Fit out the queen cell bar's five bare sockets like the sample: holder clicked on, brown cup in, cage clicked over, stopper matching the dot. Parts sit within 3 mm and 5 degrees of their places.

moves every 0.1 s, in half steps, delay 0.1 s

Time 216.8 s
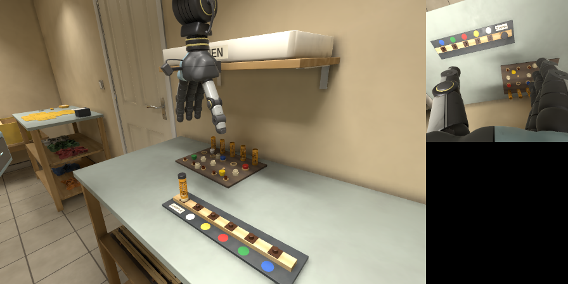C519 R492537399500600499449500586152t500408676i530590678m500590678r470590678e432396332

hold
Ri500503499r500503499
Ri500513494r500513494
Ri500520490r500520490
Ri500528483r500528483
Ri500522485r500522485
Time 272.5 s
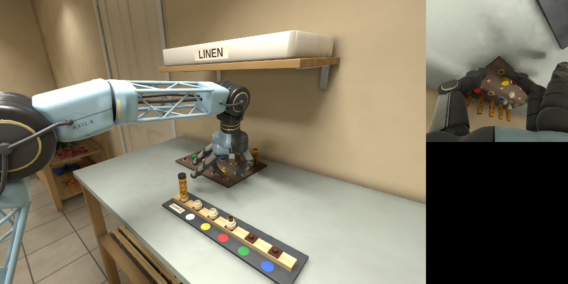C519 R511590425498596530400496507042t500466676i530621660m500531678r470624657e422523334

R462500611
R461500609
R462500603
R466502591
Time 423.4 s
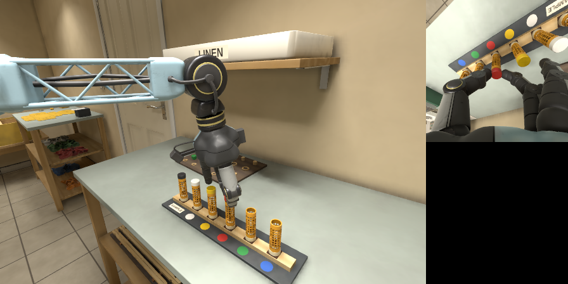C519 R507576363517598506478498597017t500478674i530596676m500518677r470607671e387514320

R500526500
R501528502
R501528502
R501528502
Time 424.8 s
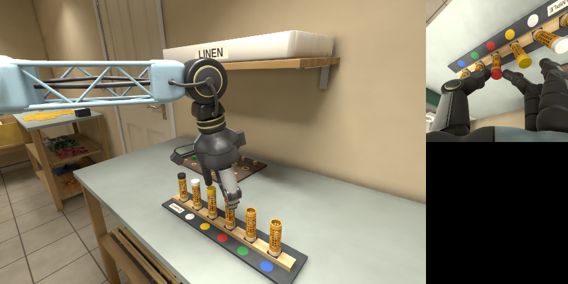C519 R507576363516599506478498597024t500475674i530596676m500522677r470607671e387514320

R485438510t500484501i500520488m500515500r500513490
R468426521500496500500t500489502i500520487m500511501r500511492
R444430539500492500500t500495501i500513491m500505500r500506495
R424446552500490500500t500500501i500510492r500505496
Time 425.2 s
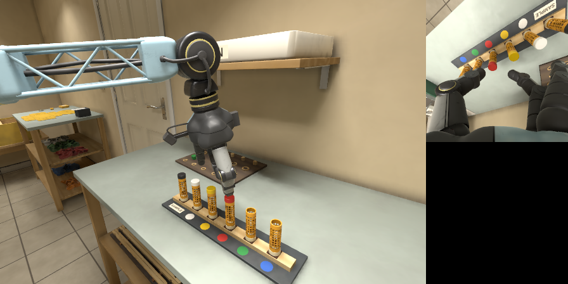C519 R501562367516598506475498597050t500462676i530618663m500535678r470617663e384513319

R413466561500488500500i500506495r500507494
R410480566500488500500i500504496
R409494569501488502500m500500501
R410504571501486502500i500503497r500502498
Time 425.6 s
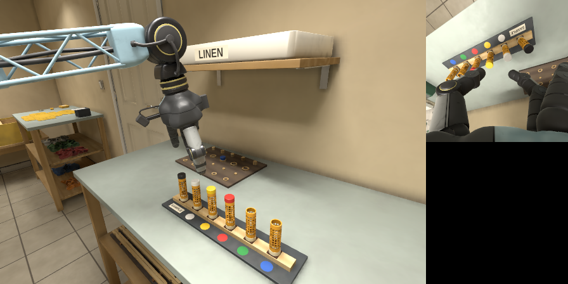C519 R483557380516598507467498595049t500463676i530622660m500535678r470624658e376513315

R414514573501486502500i500505496
R418524575501488502500
R422534577501488502500i500503497r500502498
R427540579501486502500
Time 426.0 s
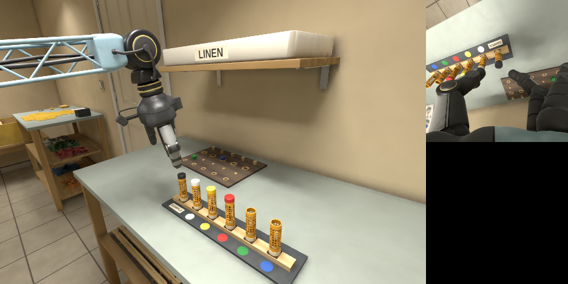C519 R466562395515598509459498591049t500463676i530625656m500535678r470623659e371513313

R433548580501486502500
R441554582501486502500
R449558583501486502500
R456560586501488502500
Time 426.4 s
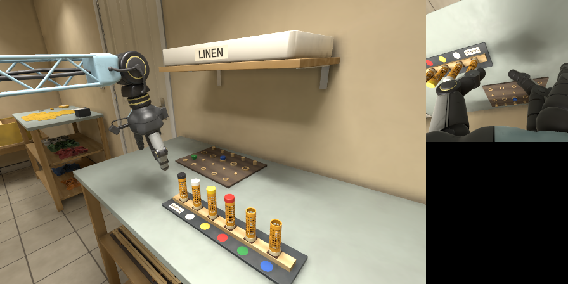C519 R454572412514599510451498587049t500463676i530625656m500535678r470623659e373513315

R468560590500488500500
R479560595500486500500
R492556598503486501500
R505550602503488501500
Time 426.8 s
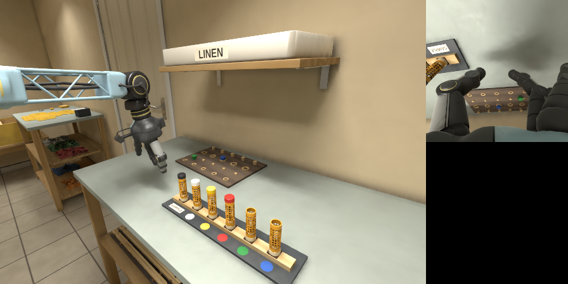C519 R449584431513599511443499582049t500463676i530625656m500535678r470623659e380513325

R520540604503488501500
R533534605502486499500
R545522602502486499500
R556514600502486499500e562530591
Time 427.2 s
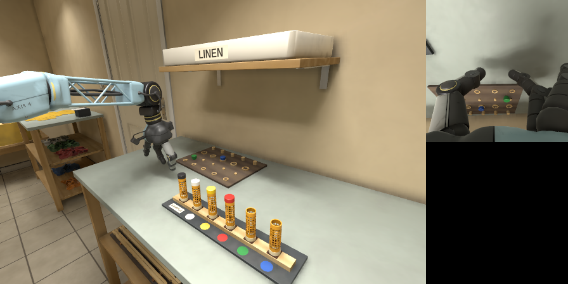C519 R454591452512599512436499577049t500463676i530625656m500535678r470623659e394517341

R563506597503488501500
R564500594503488501500
R566496583502490499500
R561496575502492499500
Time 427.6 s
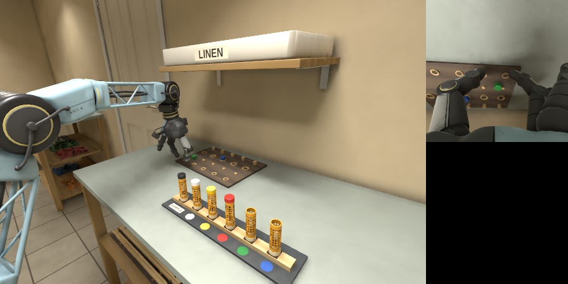C519 R467592471510599513430498571049t500463676i530625656m500535678r470623659e407525360

R549496556
R536496541502498499500
R523496524
R512498511
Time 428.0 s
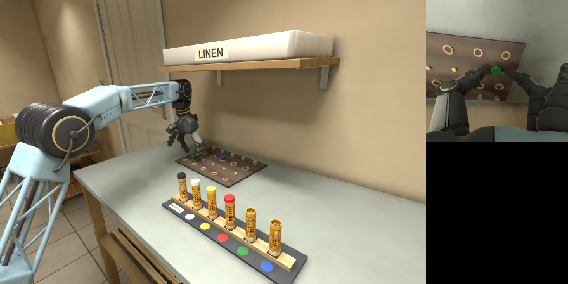C519 R475591480510599513428498570049t500463676i530625656m500535678r470623659e414532369

R505500504
R503498501
hold
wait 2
R499512498t500502500m500497500r500502498
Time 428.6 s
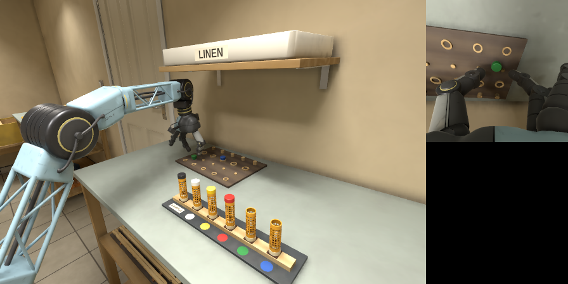C519 R476591481510599514428498570049t500463676i530625656m500535678r470623659e414532370

R499524498t500505500m500494500
R499528498t500505500
R499522498t500505500m500494500
R499512498t500505500m500494500
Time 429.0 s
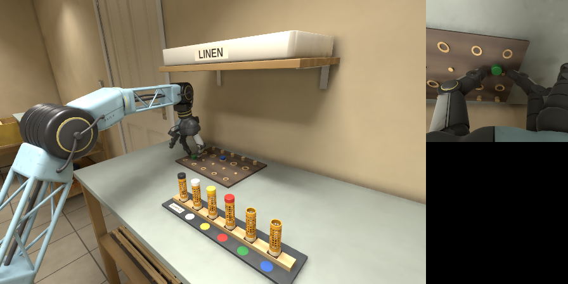C519 R476595480510599514428498570040t500467676i530625656m500530678r470622660e414532369

R500506500t500505500m500494500
R500504500t500505500m500494500
Rt500505500m500494500
Rt500505500m500494500
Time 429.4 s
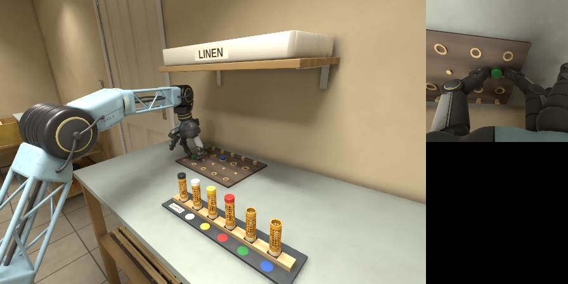C519 R476597480510599514428498570028t500472676i530625656m500523678r470622660e414532369

Rt500505500m500494500
Rt500501500m500498499
Rt500513495i500496503m500479491r500501499
Rt500526488i500493506m500461478r500498502
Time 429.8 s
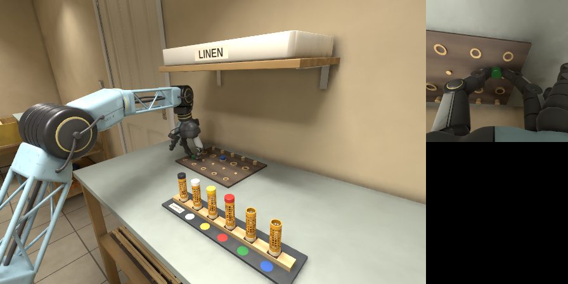C519 R475597480510599514428498570022t500475676i530625657m500520679r470622660e414532369

R501494497t500535482i500493506m500450467r500494505
R499484496i500492506r500492506
R494478480i500492506r500491507
R487482454500502500500i500492506m500450468r500493505
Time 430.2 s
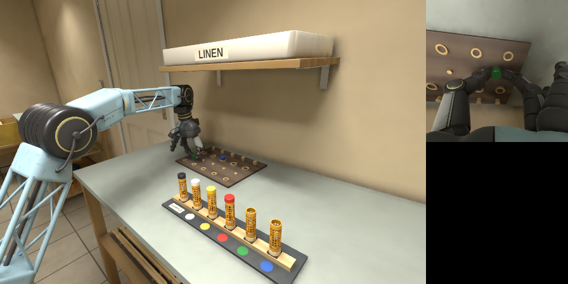C519 R475594479510599514428498570017t500478675i530615665m500518677r470614666e413531368

R481484424500504500500i500492505r500493504
R479486402500508500500i500492505r500496502
R477486388500512500500i500492505r500495503
R478484386500514500500i500492505r500493504
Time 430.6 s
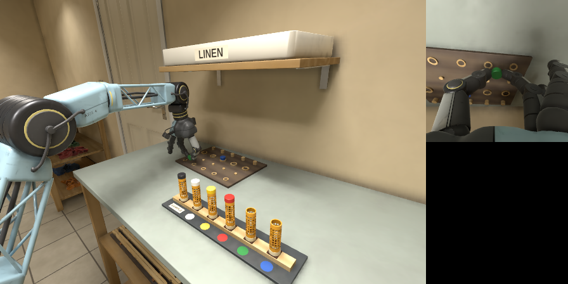C519 R472592464511598514431498572017t500478675i530606670m500518677r470607670e404522352

R484478384498514501500i500492504r500493504
R489474385498514501500
R495470386498514501500i500496502r500497501
R502462389498514501500i500497501r500497501
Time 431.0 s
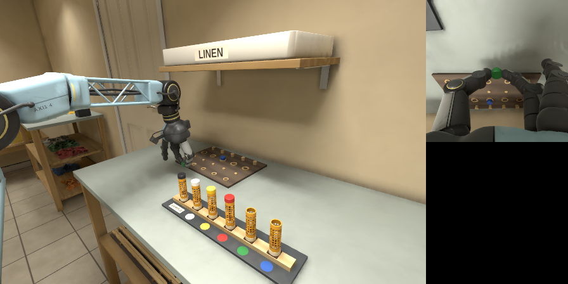C519 R468588441513598513438497579017t500478675i530598675m500518677r470600674e392516335

R514454393498514501500
R524446398498514501500i500498501r500496502
R533442404498514501500
R544438409498514501500
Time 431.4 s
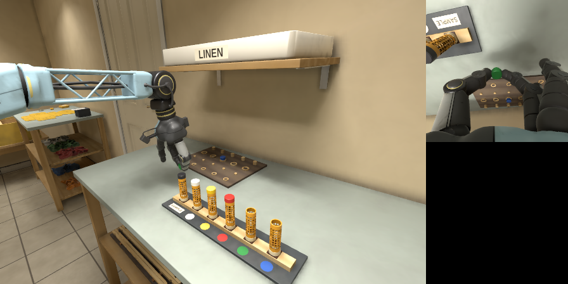C519 R471579419514598512446497584017t500478675i530595676m500518677r470596676e384514325

R550436415498514501500
R556438418497516499500
R562442419497516499500
R568448417497514499500
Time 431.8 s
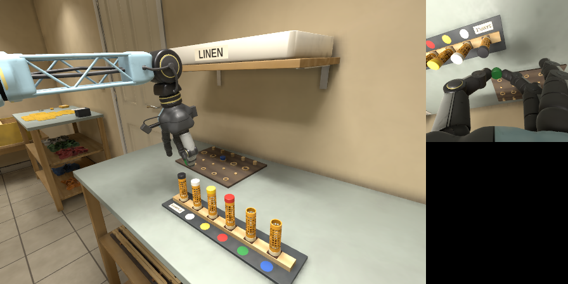C519 R481566402515598510455497589017t500478675i530595676m500518677r470595677e383513322

R571458415498514501500
R573470414500514500500
R573486411499514498500
R571504408499514498500
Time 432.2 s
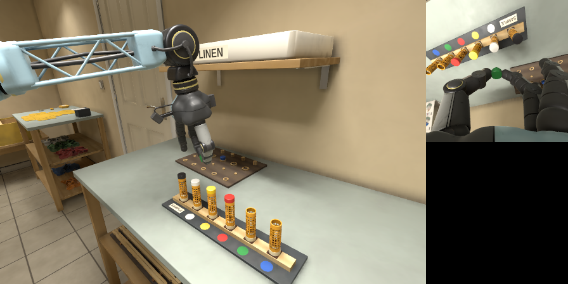C519 R496558385515598509464497593017t500478675i530595676m500518677r470595677e388514323

R567518409499514498500
R566530407499514498500
R560540413497512499500
R553544420498512501500
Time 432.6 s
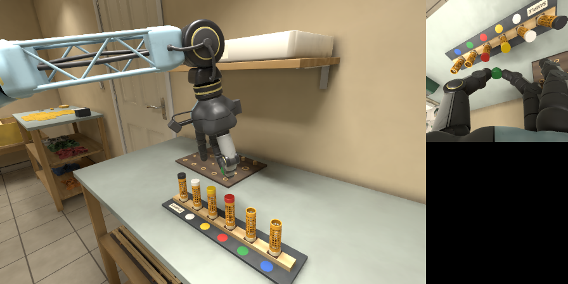C519 R509562366516598507473497596017t500478675i530595676m500518677r470595677e392514322

R543542434500508500500
R531534449
R519524466499502498500
R510514482
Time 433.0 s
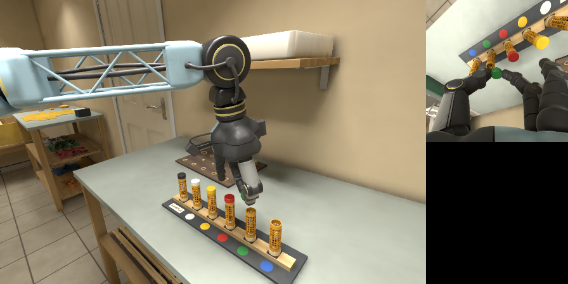C519 R517570354516599507477497597017t500478675i530595676m500518677r470595677e395515322

R503508493
R502504499
hold
hold
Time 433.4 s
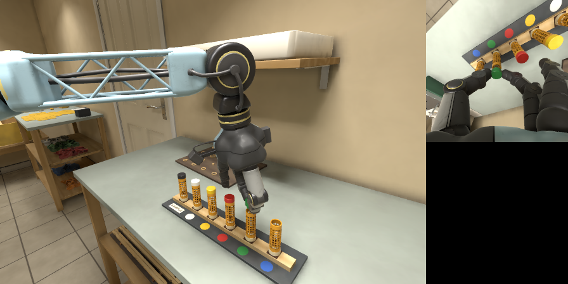C519 R518572352516598506478498598017t500478675i530595676m500518677r470595677e395515322

hold
R498506501
R498514501
R499522503
R501524502
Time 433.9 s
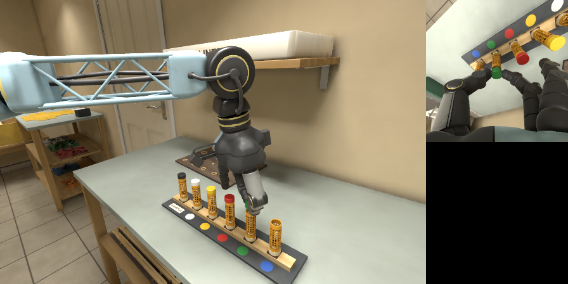C519 R518574353516598506478498598017t500478675i530595676m500518677r470595677e395515322

R500524500
R500524500
R500528500
R500528500
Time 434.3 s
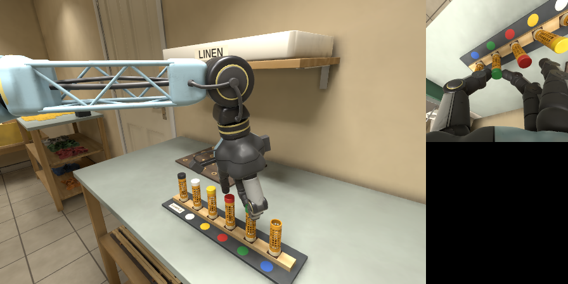C519 R518576353517598506478498597017t500478674i530595676m500519677r470595677e394515322

R501528502
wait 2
R500514500t500517494m500472488
R500504500t500500501m500499500
R500502500t500499500m500499500
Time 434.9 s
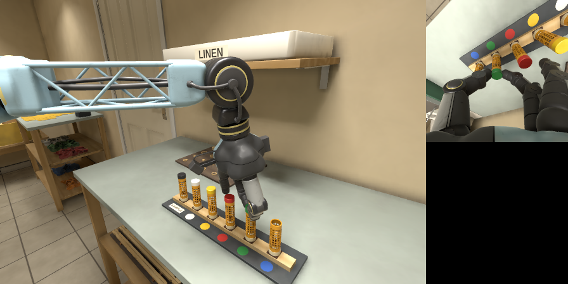C519 R518576352517598506478498597018t500478674i530595676m500519677r470595677e394515322

Rm500499500
Rt500500499m500499500
R500498500t500500499m500500499
R500482500t500496500i500502499m500504500r500502499
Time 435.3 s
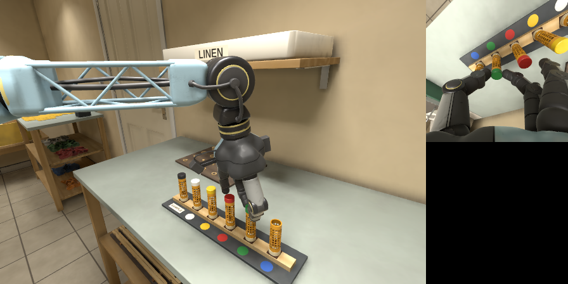C519 R518577352516598506478498597022t500476674i530595676m500521678r470595677e394515322

R499460503t500489501i500516492m500511500r500516491
R494440513500498500500t500484501i500519489m500515500r500517491
R488436529500496500500t500489501i500516490m500511500r500516490
R476454559500490500500t500495501i500511492m500505500r500515489
